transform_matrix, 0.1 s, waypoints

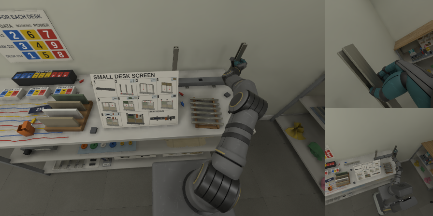R 720 -346 189, 99 -6 -16, -6 -100 -2, 12, tips 13 27 104, 18 52 105, 4 51 105. Base. Camera 14 153 694, 59 -4 -81, -6 -100 0
matrix: 0.157 -0.064 0.986 0.720 -0.030 -0.998 -0.060 -0.346 0.987 -0.020 -0.158 0.189; gripper: 0.012; thumb: 0.013 0.027 0.104; index: 0.018 0.052 0.105; middle: 0.004 0.051 0.105
base: 0.000 0.000 0.000

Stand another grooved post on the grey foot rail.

matrix: 0.155 -0.071 0.985 0.720 -0.037 -0.997 -0.066 -0.346 0.987 -0.026 -0.158 0.178; gripper: 0.000; thumb: 0.016 0.046 0.097; index: 0.017 0.038 0.099; middle: 0.004 0.043 0.101
base: 0.000 -0.001 0.000
